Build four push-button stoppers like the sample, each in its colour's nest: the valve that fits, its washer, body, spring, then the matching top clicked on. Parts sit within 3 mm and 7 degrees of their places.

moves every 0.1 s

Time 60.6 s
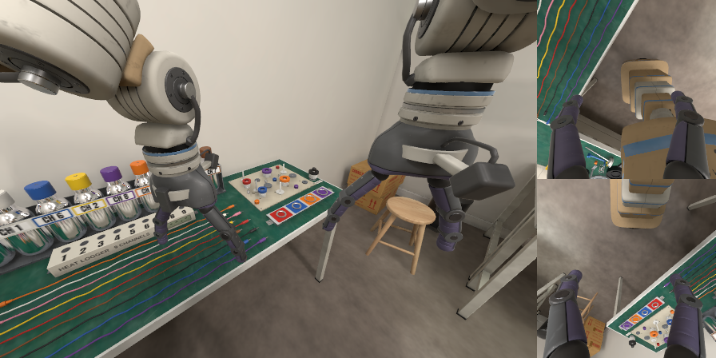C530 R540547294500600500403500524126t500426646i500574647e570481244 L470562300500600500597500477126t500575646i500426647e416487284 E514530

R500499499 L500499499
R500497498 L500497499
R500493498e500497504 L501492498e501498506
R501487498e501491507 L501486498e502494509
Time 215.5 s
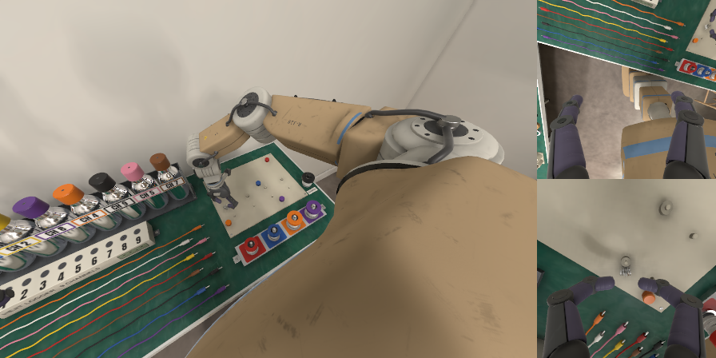C551 R456659345502600501592498460030t500476630i500523631e496554336 L417554240500600500565500576126t500575646i500426647e403485188 E451551

R500511499499495503500
R502504500
R502502499
hold
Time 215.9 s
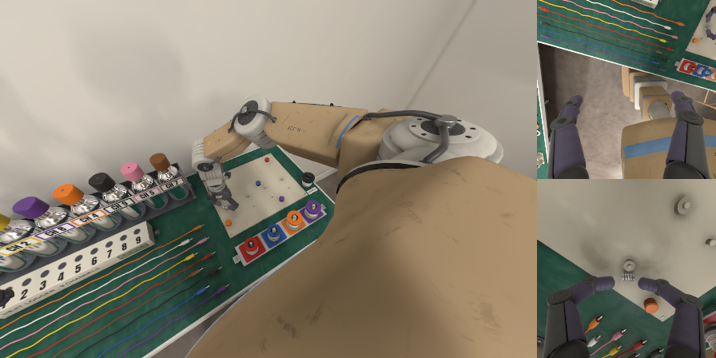C551 R455663344500600500593500464030t500476630i500523631e497557335 L417554240500600500565500576126t500575646i500426647e403485188 E451551

hold
hold
R501498500
R501499500t500507500i500494500
R501504499t500502500i500499499
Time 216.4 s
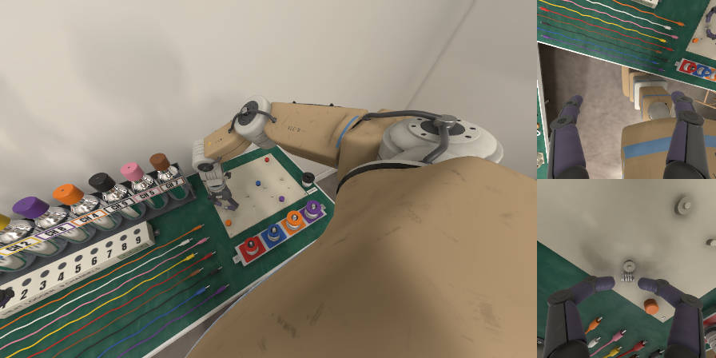C551 R455663345500600500593500464027t500478630i500522631e497557335 L417554240500600500565500576126t500575646i500426647e403485188 E451551

R501509499t500503499i500496498
Rt500508500i500495500
R502501500i500494501
Rt500502501i500496501
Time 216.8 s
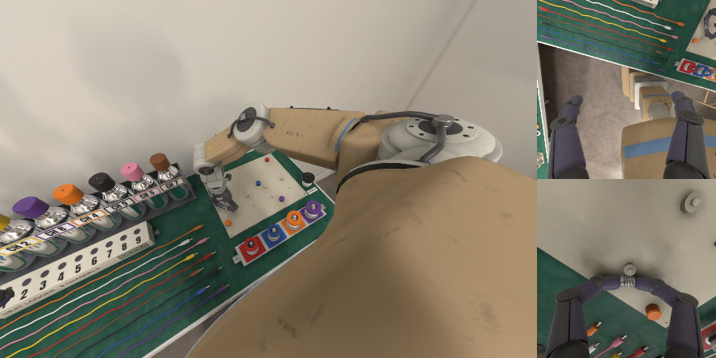C551 R455666345500600500593500464014t500486630i500517630e496559333 L417554240500600500565500576126t500575646i500426647e403485188 E451551

Rt500501500i500495500
R501498499t500498499i500498499
R501497499t500502498i500495497
R501493499t500504498i500493496
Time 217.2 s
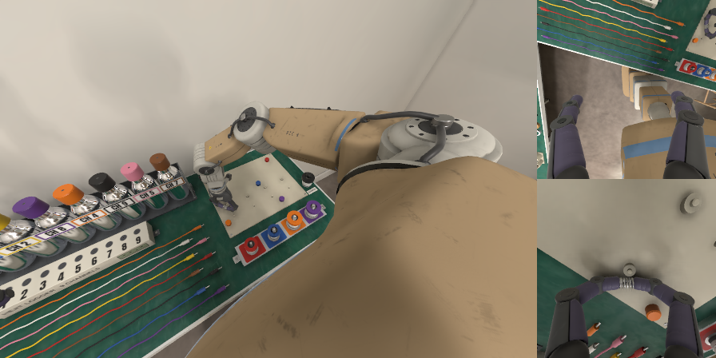C551 R455666345500600500593500464012t500485630i500514630e496559334 L417554240500600500565500576126t500575646i500426647e403485188 E451551

R502488499500501500500t500504498
R504485500500507500500t500505498i500492497
R507485500500514500500
R512488501500517500500i500492496
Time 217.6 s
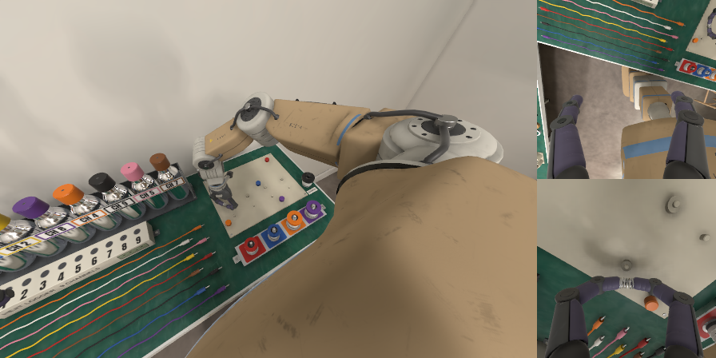C551 R456662345500600500591500458012t500485630i500514630e499556337 L417554240500600500565500576126t500575646i500426647e403485188 E451551

R516493502500517500500
R518497502500517500500
R517499502499517500500
R518500502499518500500
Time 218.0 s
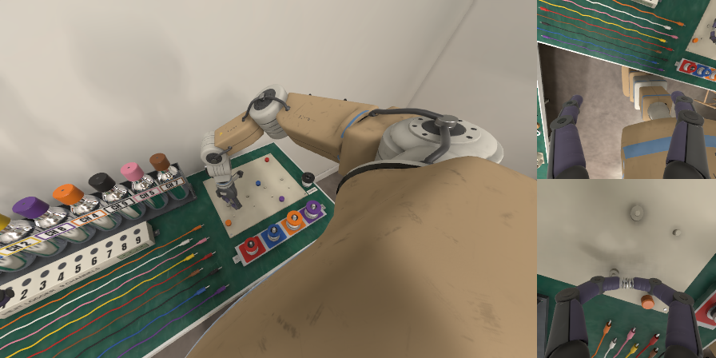C551 R463660346500600500575500434012t500485630i500514631e505555343 L417554240500600500565500576126t500575646i500426647e403485188 E451551

R518501502500518500500
R515504502500517500500
R512508501500516500500
R508509500500511500500
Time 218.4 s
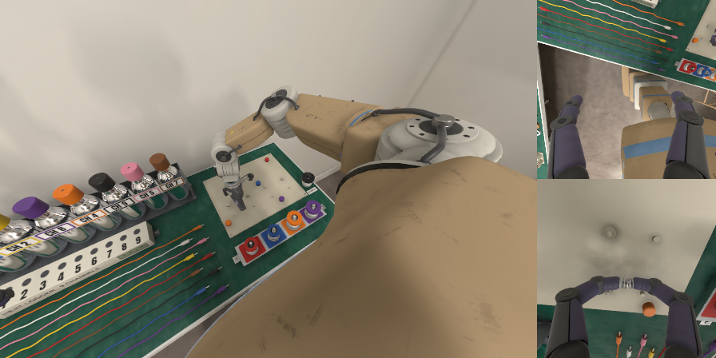C551 R469662347500600500556500417012t500485630i500514631e511557345 L417554240500600500565500576126t500575646i500426647e403485188 E451551

R504509500500505500500
R501507499500502500500
R500505499
hold
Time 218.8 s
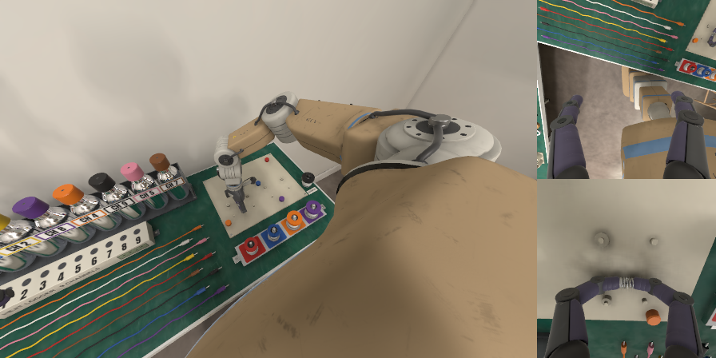C551 R470666347500600500551500414012t500485630i500514631e511560344 L417554240500600500565500576126t500575646i500426647e403485188 E451551

R501501499
hold
hold
hold
Rt500503499i500496498
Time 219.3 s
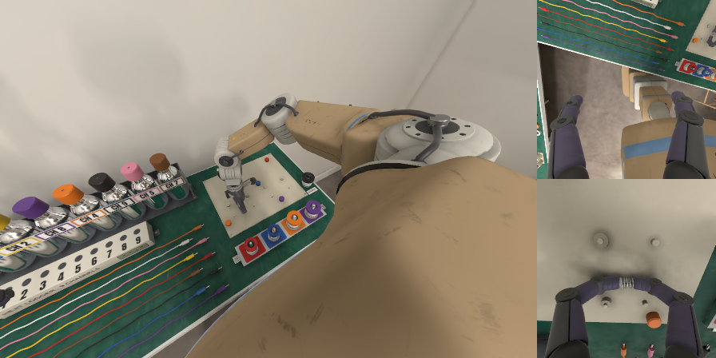C551 R470666347500600500552500414012t500485630i500514631e511560344 L417554240500600500565500576126t500575646i500426647e403485188 E451551

Rt500500501i500499500
Rt500498500i500502500
Rt500495500i500505500
Rt500491500i500510500
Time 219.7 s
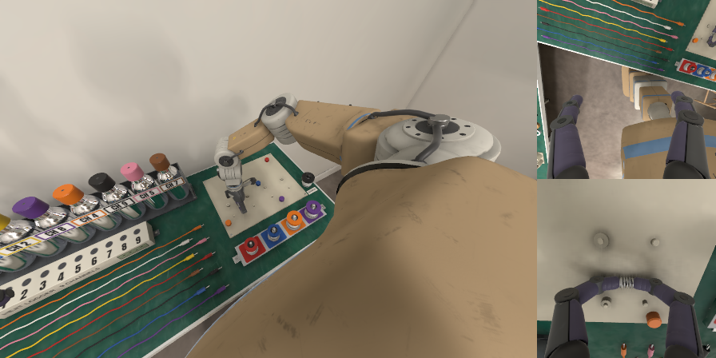C551 R470666347500600500552500414016t500483630i500516631e511560344 L417554240500600500565500576126t500575646i500426647e403485188 E451551

Rt500493500i500508500
hold
Ri500501500
hold
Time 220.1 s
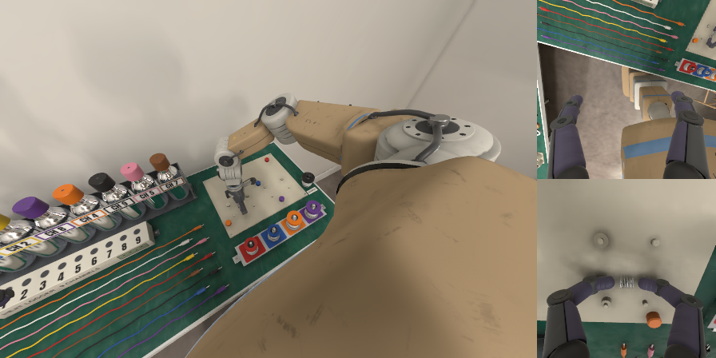C551 R470666347500600500552500414030t500476630i500523631e511560344 L417554240500600500565500576126t500575646i500426647e403485188 E451551

hold
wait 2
R501496499501499500500
R501491499501497499500
R501488499502495497500
